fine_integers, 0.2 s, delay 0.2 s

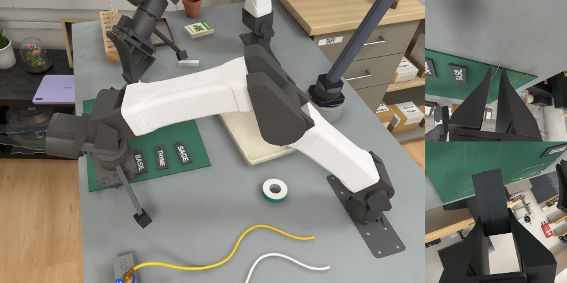R 463 -141 90, 63 48 -61, -41 87 26, 31. L 532 117 20, 7 -50 -86, 99 13 0, 14. Camera 476 586 640, -20 -64 -74, -96 28 1
46284,-14067,8965,-3594,22470,5306,3087,53249,11699,1974,17793,20350,-4817,1400

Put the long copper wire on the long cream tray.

46258,-14050,8946,-3617,22459,5301,2866,53472,11892,1077,17910,20327,-4809,1400
